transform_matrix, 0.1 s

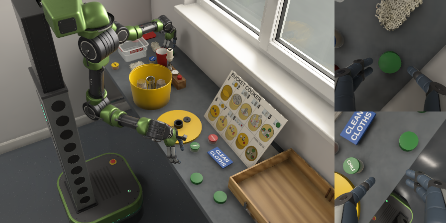R 312 -467 865, 25 -27 -93, -75 -66 -1, 66, tips 0 -42 146, 12 41 147, -12 41 147. L 728 374 841, 0 0 -100, 87 49 0, 75, tips 0 46 145, 12 -45 147, -12 -46 146. Base. Camera -252 -1405 2152, 35 65 -68, 88 -48 -1
right matrix: 0.613 -0.751 0.247 0.312 -0.701 -0.661 -0.268 -0.467 0.364 -0.009 -0.931 0.865; gripper: 0.066; thumb: 0.000 -0.042 0.146; index: 0.012 0.041 0.147; middle: -0.012 0.041 0.147
left matrix: -0.488 0.873 -0.004 0.728 0.873 0.488 0.001 0.374 0.003 -0.003 -1.000 0.841; gripper: 0.075; thumb: 0.000 0.046 0.145; index: 0.012 -0.045 0.147; middle: -0.012 -0.046 0.146
base: 0.000 0.000 0.000

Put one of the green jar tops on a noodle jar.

right matrix: 0.613 -0.751 0.247 0.312 -0.702 -0.661 -0.266 -0.467 0.363 -0.010 -0.932 0.865
left matrix: -0.487 0.873 -0.001 0.729 0.873 0.487 0.002 0.374 0.002 0.000 -1.000 0.819; gripper: 0.076; thumb: 0.000 0.047 0.145; index: 0.012 -0.046 0.146
